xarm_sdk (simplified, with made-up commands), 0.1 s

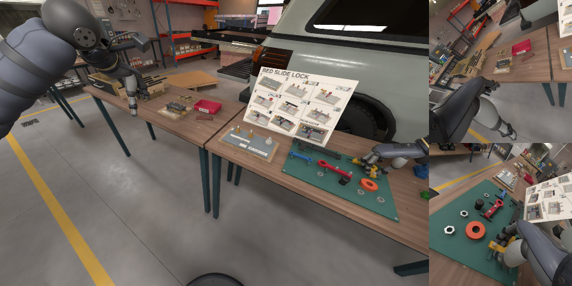R 435 -619 20, -6 2 -100, 62 78 -2, 11, tips 15 32 124, 24 58 126, 6 58 125, -10 40 64, -21 39 57. L 574 204 248, 0 0 -100, -100 0 0, 96, tips 15 12 123, 21 -106 124, 4 -106 125, -13 -107 122, -28 -104 102. Base. Camera 135 -5 452, 75 -5 -66, -6 -100 0
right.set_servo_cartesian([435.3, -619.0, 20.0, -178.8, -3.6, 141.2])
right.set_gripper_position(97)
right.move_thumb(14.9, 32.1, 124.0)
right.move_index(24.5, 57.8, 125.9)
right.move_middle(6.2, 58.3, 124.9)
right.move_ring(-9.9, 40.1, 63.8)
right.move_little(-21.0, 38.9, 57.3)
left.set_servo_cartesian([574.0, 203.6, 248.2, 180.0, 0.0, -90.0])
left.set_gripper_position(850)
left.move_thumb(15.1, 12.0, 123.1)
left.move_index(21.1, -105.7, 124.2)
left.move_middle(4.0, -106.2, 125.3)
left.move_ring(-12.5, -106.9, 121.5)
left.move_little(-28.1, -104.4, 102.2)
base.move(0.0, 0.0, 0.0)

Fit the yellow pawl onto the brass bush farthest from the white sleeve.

right.set_servo_cartesian([435.5, -619.1, 31.7, -178.8, -3.6, 141.3])
right.set_gripper_position(0)
right.move_thumb(17.0, 51.9, 116.9)
right.move_index(22.2, 46.0, 121.3)
right.move_middle(5.6, 49.1, 120.1)
right.move_ring(-9.9, 40.1, 60.8)
right.move_little(-20.0, 39.9, 54.3)
left.set_servo_cartesian([573.7, 203.3, 248.5, 180.0, 0.0, -90.0])
base.move(-0.3, 0.0, 0.0)
